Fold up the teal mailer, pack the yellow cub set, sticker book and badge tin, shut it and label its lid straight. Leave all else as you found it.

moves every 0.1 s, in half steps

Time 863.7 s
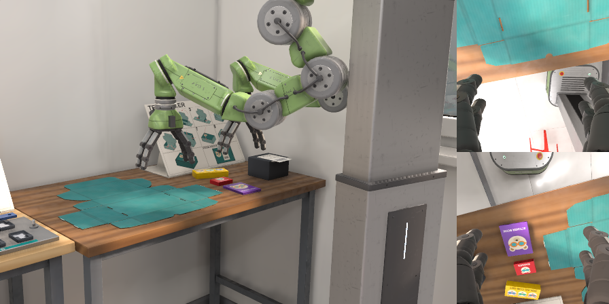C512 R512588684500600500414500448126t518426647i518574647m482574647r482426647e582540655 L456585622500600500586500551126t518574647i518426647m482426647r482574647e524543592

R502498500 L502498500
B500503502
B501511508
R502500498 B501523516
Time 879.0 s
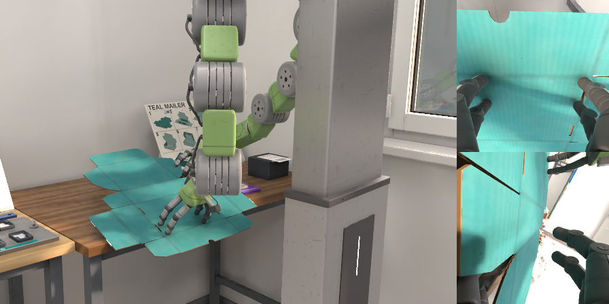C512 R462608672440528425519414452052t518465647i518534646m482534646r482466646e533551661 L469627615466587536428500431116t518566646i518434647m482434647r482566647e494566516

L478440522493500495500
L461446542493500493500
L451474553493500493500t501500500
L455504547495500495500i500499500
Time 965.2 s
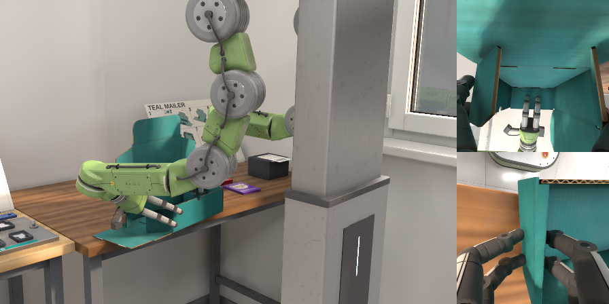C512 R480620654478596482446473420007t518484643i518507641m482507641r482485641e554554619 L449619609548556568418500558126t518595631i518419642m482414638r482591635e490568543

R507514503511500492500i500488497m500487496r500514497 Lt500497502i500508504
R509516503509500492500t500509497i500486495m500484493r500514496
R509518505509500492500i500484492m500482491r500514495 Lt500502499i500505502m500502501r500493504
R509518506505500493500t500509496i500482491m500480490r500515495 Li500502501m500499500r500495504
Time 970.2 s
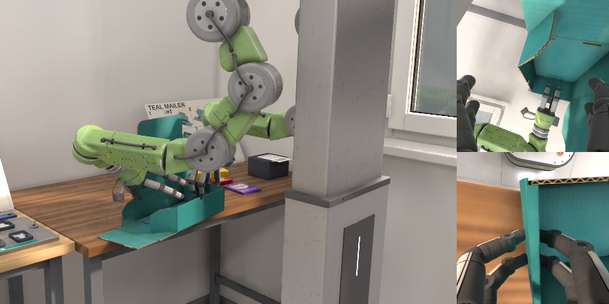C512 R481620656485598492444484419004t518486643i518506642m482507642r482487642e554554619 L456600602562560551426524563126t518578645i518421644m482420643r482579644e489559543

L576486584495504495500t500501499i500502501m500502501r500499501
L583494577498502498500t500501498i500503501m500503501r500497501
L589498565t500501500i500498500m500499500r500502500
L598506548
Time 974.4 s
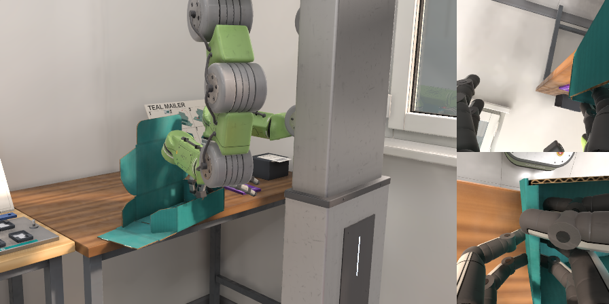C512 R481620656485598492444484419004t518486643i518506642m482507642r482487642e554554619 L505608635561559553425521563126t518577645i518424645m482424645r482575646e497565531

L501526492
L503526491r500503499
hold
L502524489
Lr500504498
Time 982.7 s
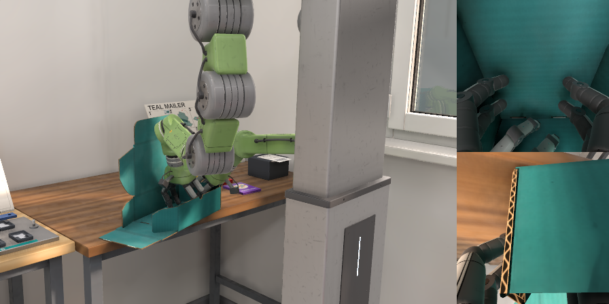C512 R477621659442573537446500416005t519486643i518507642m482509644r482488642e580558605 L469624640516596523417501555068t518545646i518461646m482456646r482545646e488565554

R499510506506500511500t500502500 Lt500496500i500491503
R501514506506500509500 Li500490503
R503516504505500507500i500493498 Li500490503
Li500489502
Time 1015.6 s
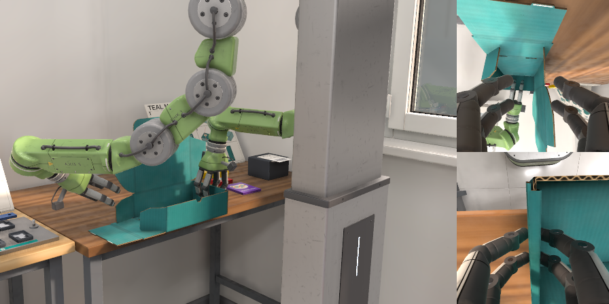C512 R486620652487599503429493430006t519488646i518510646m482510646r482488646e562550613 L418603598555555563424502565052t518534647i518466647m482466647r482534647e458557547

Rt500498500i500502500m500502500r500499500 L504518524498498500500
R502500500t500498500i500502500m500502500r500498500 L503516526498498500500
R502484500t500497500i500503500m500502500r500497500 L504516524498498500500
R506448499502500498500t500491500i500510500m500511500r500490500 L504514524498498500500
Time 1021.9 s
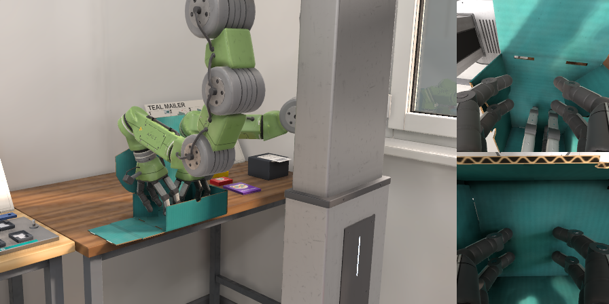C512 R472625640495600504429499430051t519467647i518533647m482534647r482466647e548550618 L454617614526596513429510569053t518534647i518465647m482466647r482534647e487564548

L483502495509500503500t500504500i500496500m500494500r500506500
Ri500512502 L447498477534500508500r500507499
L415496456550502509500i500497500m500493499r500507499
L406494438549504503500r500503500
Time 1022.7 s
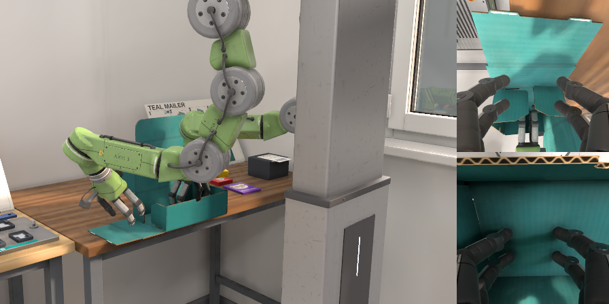C512 R472625640495600504429499430051t518467647i518533647m482534647r482466647e548550618 L431615596530581550424489565060t518538647i518462647m482460647r482539646e485565544

Ri500513501 L499504451480460455500
L509506460477458453500
L509506462477458453500
L509506460476458456500
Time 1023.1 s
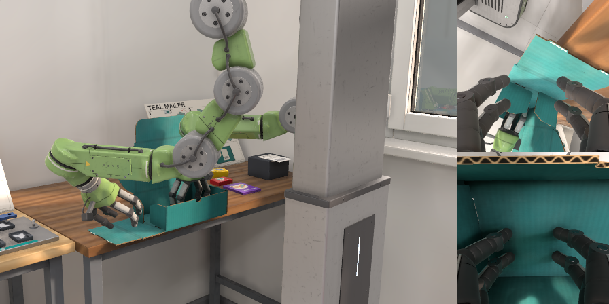C512 R472625640495600504429500430051t519467647i518534646m482534647r482466647e548550618 L432616585543574551410527535060t518538647i518462647m482461647r482538646e481562543

Rt499498501 L509506458476458456500
L509506460477458453500
Ri500513502 L509506460477458453500
L509506460477458453500
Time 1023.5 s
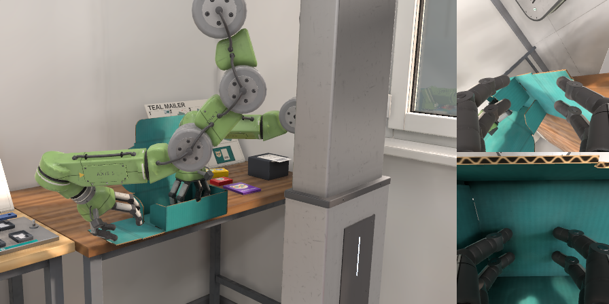C512 R472625640495600504429500430051t518466647i518534646m482534647r482466647e548550618 L434617576550567554420560501060t518538647i518462647m482461647r482538646e478558542

L509506460477458453500
L509506460478458455500
Rt499497501 L512520463484458456500
Ri500514502 L516554475499458462500
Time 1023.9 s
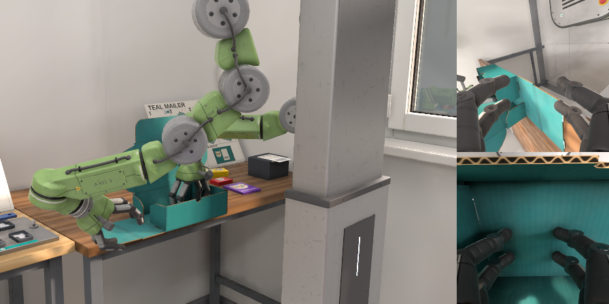C512 R472625640495600504429500430051t518466647i518534646m482534647r482466647e548550618 L437619567553558562448580470060t518538647i518462647m482461647r482538646e474554539

L518586487512460467500
L520602496518462476500
L517604503518464485500e462526468
L516598507511468492500
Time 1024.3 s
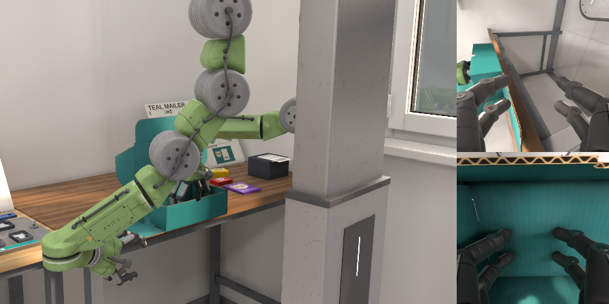C512 R472625640495600504429500430051t518466646i518533646m482534647r482466647e548550618 L440635566545540580473591469060t518538647i518462647m482461647r482538646e467561533

L512582510504474497500
Rt500497501 L508548509
hold
Ri500515502
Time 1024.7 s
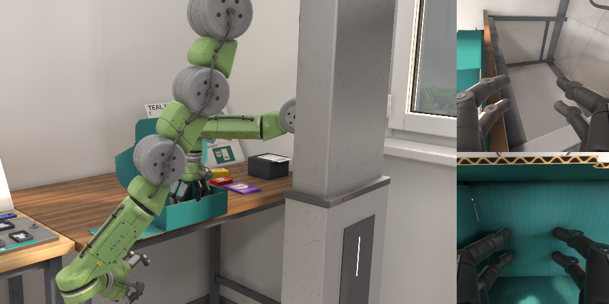C512 R472625640495600504429500430051t518466646i518533646m482534647r482466647e548550618 L442648567533535587480593470060t518538647i518462647m482462647r482538646e462563530

L500502502498498500500
hold
L500500502
hold
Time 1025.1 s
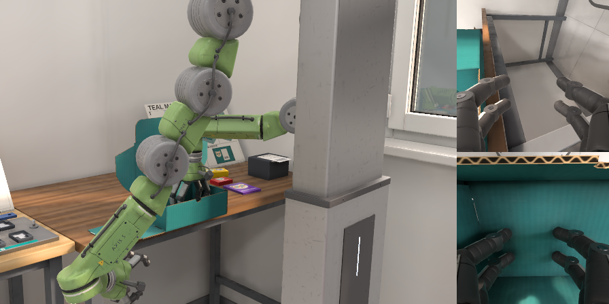C512 R472625640495600504429499430051t519466646i518533646m482534647r482466647e548550618 L442648567533536587480593469060t518538647i518462647m482462647r482538646e463563530

Ri500516503 L498500502
Rt499497502 L493502507
L478504524500498500500
L464504539500496500500e473498509
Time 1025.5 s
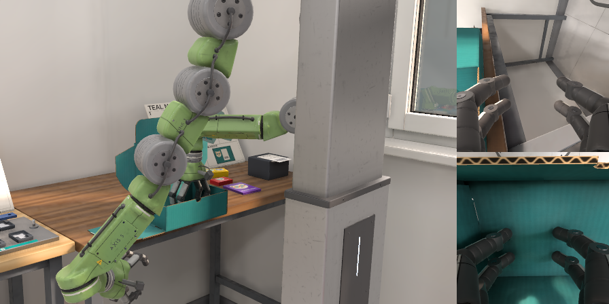C512 R472625640495600504429499430051t518466647i518533647m482534647r482466647e548550618 L441648568532536587480593469060t518538647i518462647m482462647r482538646e461563530

L459498542e478498514
L468488534498498500500e503504518
Ri500517502 L479468518494500503500
L492452503491502504500
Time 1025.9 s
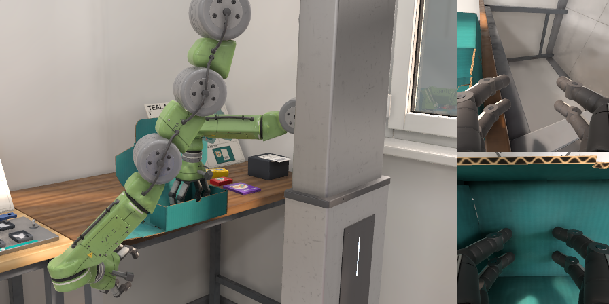C512 R472625640495600504429499430051t518466647i518533647m482534647r482466647e548550618 L433646576531538587479592467060t518538647i518462647m482462647r482538646e463563534

Rt500497500i500518501 L502434502487508506500
L503422504483514509500m500500499
L504418511479520510500
L508422521478524512500
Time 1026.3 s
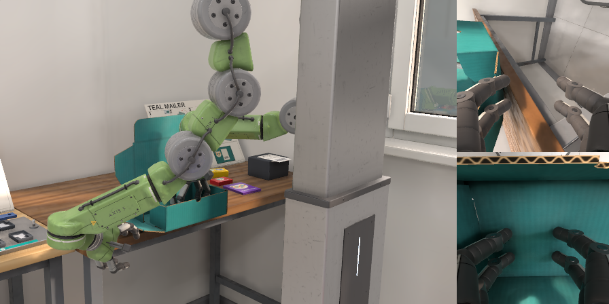C512 R472625640495600504429499430051t519466646i518534646m482534647r482466647e548550618 L434633576535549580472587459060t518538647i518462647m482463647r482538646e478562539

L507426529478526514500
Rt499497501 L507428537480528514500
L501438553484528511500
Ri500518502 L495450566487524508500
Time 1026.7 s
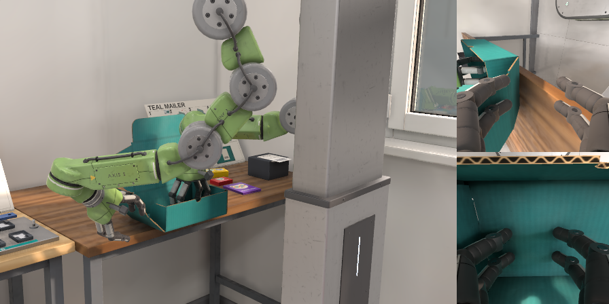C512 R472625640495600504429499430051t518466646i518534646m482534647r482466647e548550618 L436617582542565563455576452060t518538647i518462647m482464646r482538646e483557542

L489462575493520505500m500498501
L488470579498514502500
L495476576500508500500
Rt500496502 L506478570498502498500
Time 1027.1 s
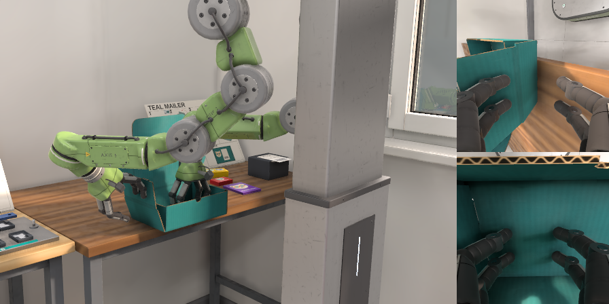C512 R472625640495600504429499430051t518466646i518534646m482534647r482466647e548550618 L434609599548570553446571456059t518538647i518463647m482463647r482538646e478554546

L520478555497500496500m500499500
L530482541495500495500
L535494534495500497500
Rt499496501 L534508532496498501500i500499500
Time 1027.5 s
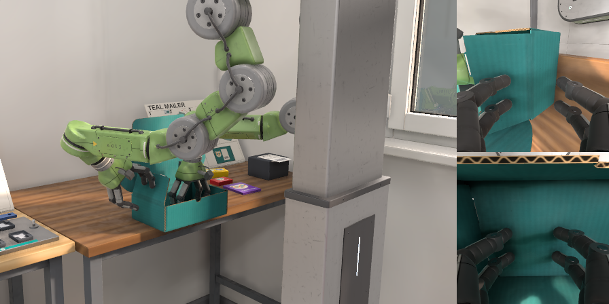C512 R472625640495600504429499430052t519466647i518534647m482534647r482466647e548550618 L440606608550571551447571453058t518538647i518464646m482463647r482538646e479553548

L532522531493498505500i500497500m500498500
L527530528490500510500
L517524517i500495501
Li500495501
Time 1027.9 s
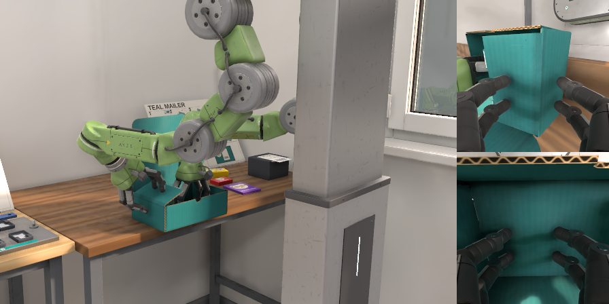C512 R472625640495600504429499430052t518466647i518535647m482534647r482466647e548550618 L445610613546575547444566450059t518538647i518463646m482462647r482538646e483555547

Ri500517501
Li500498501
L498504502
L500504502498498502500t500498500i500501500m500502500r500498500
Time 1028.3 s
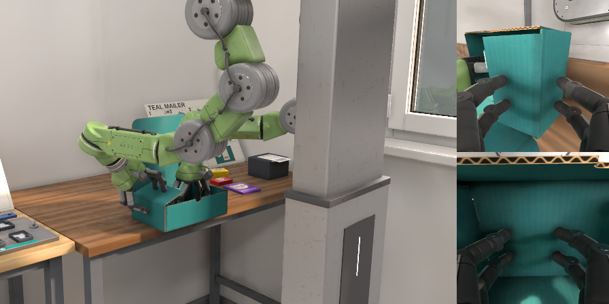C512 R472625640495600504429499430053t518466647i518535647m482534647r482466647e548550618 L445610613546575547444566450063t518538647i518460647m482462647r482538646e483555547

Ri500516501 L507508505495498509500t500495500i500505500m500505500r500495500
Ri500515501 L511514506491500518500
L512522508482498526500t500495500i500505500m500505500r500495500
L507528507477498529500t500495500i500501500m500505500r500495500
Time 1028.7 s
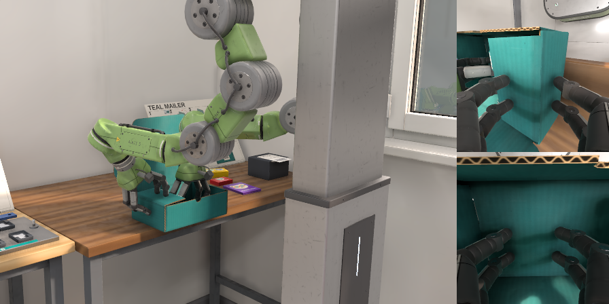C512 R472625640495600504429499430054t518466647i518536646m482534647r482466647e548550618 L447613614537583542438555445054t518533647i518463647m482466647r482534646e488556545

Ri500514502 L503526504480498524500t500495500i500499500m500505500r500495500
Ri500513502 L498520502487498517500t500495500m500499500r500496500
Ri500512502 L496516501492498510500t500501500r500496500
Rt499495501 L496516499493500505500r500496500
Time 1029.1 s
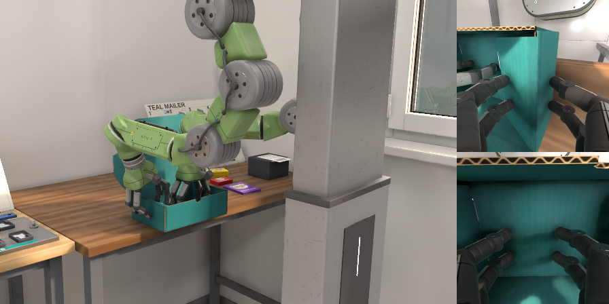C512 R472625640495600504429499430054t518466647i518536647m482534647r482466647e548550618 L447617614525591534432541439050t518528647i518462647m482467646r482530646e490557544

Ri500512502 L496516499494500503500r500496500
Ri500511502 L496514499494500503500r500496500
L496514499493500505500m500500501r500496500
Ri500511502 L496514499493498507500r500496500
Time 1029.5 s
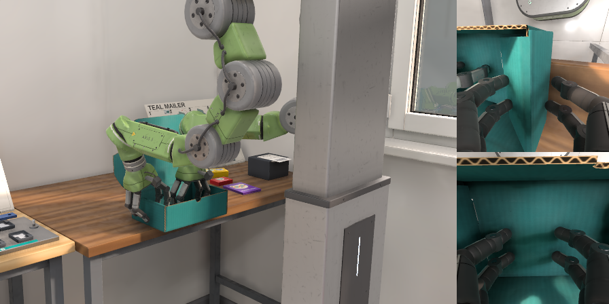C512 R472625640495600504429499430054t518466646i518536647m482534647r482466647e548550618 L446619613522593529431536437054t518531647i518462647m482464646r482525646e490558545

L496512499491498508500r500496500
Rt500496502i500510502 L496512499490500510500m500501500r500496500
L496512499490500510500m500501500r500496501
L496510499490498510500r500496501
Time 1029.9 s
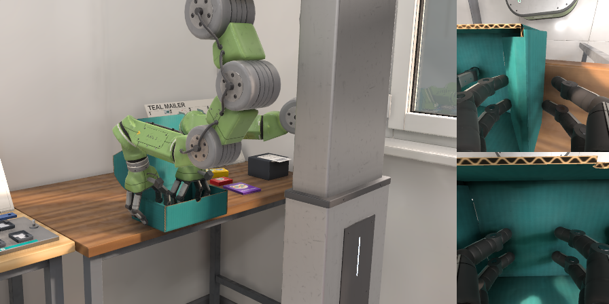C512 R472625640495600504429499430054t518466647i518536647m482534647r482466647e548550618 L445622613515596524429527435054t518531647i518461647m482463647r482520646e490558544

Ri500509502 L496508499491498508500m500501500r500495500
L495508497491500508500m500501500r500494500
Ri500508502 L495508497493500505500r500494500
L493508497m500501500r500494500
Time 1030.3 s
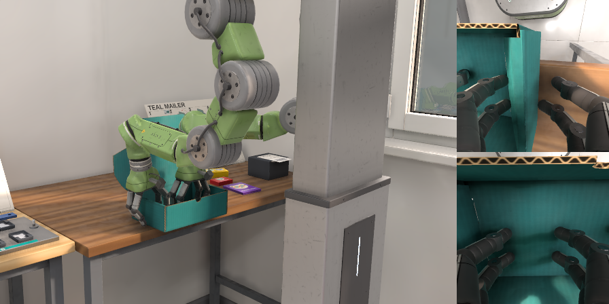C512 R472625640495600504429499430054t519466647i518536647m482534647r482466647e548550618 L445623612510598518428520433054t518531647i518461647m482462647r482514647e491558544

Lr500494500
Rt499496501i500508502 L496504499498500500500m500501500r500494500
Ri500507502 L500502502498500502500m500501500r500494500
L501500506496500503500t500499500r500498499
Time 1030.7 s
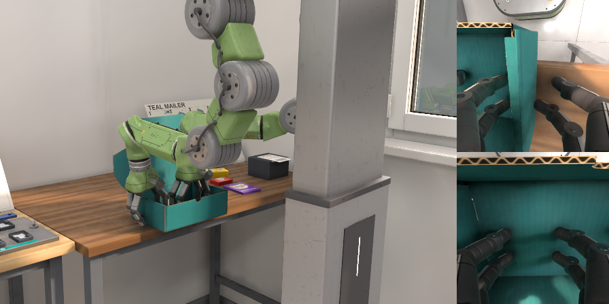C512 R472625640495600504429499430054t518466647i518535647m482534647r482466647e548550618 L444623611509598518428519433054t518531647i518461647m482462647r482509647e491558544

L501500506t500491498i500513498m500514498r500488494
Rt500497500i500507501 L501498504t500482495i500526494m500527494r500476486
Rt500498500 Lt500477492i500535490m500535489r500467480
L499496504i500527491m500528490r500469480
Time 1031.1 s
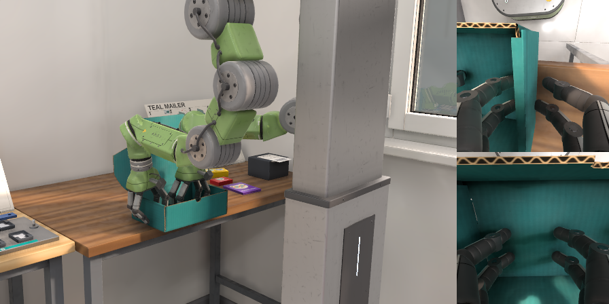C512 R471625639495600504429499430054t518465647i518535647m482534647r482466647e548550618 L444623612508598516428517432031t518519644i518472645m482472646r482508647e490558545

L498494502500500502500t500493497i500523492m500524491
Rt500501500i500499500m500496499r500504499 L498492502t500499500i500520493
Rt500505499i500491499m500491498r500509498 Lt500499500i500514495m500516494r500469480
Rt500509499i500486498m500486497r500514497 L501490504i500511496m500513495r500470481
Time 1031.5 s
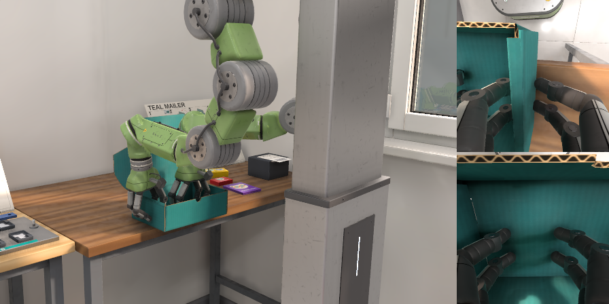C512 R471626640495600504429499430054t519464646i518535645m482531646r482469646e548550618 L444623612507598516429516432007t518509640i518486642m482485642r482506646e491558544

Rt500510499i500485499 L503490504
Ri500487499m500495499r500505499
Rt500506500i500494500m500502501r500498501
Rt500503501i500500502m500506502r500494502
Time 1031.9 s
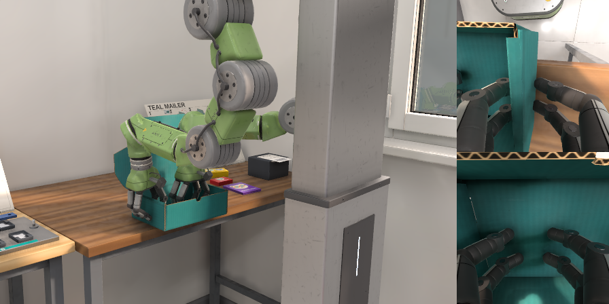C512 R471626640495600504429499430040t519469645i518526644m482521644r482479644e548550618 L444622612507599516429516432007t518509640i518486642m482485642r482506646e491558544

R510520500t499501501i500502502m500507502r500493502 Lt500501500i500508497m500510496r500472482
R507486507t499497501i500506502m500509501r500491501 L503494504498502502500t500502501i500506498m500508497r500474484
R501444518500502502500t500489501i500515502m500515501r500485501 L503492506495502507500m500507497
R486404533t500483501i500520502m500520501r500480501 L499494506494502509500t500502501i500505498m500508497r500477486
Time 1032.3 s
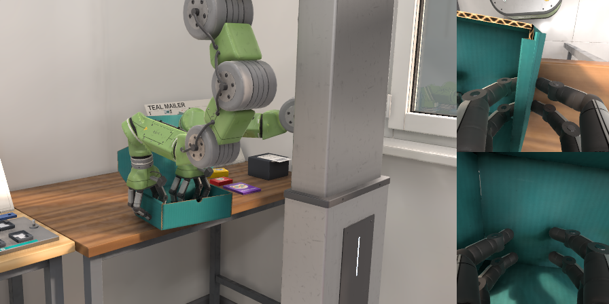C512 R472623641495600504429500430044t518468646i518529646m482529646r482471646e548549618 L444622612506599515428515432007t518510641i518487642m482483643r482503645e490558545

R479390544502498502500t500485501i500517501 L494498511494502509500i500501500r500481488
R490406559504482499500 L486500523493500507500i500502500m500510497r500480488
R502430571506462497500t500497500r500495500 L478502534493502507500t500501500m500509497
R517460574507450495500m500502500r500496500 L468500546i500503499
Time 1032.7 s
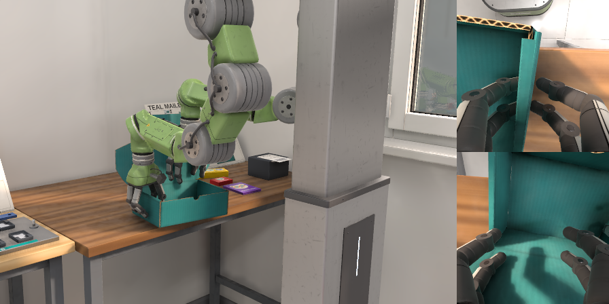C512 R469601653494600506438501421079t518452647i518547647m482547647r482453647e544543621 L441622617500600509427506432010t518511641i518485642m482482643r482503645e487557550

R521482561506454497500r500496499 L468500546
R516498532504474497500 L482498526
Lr500481488
hold
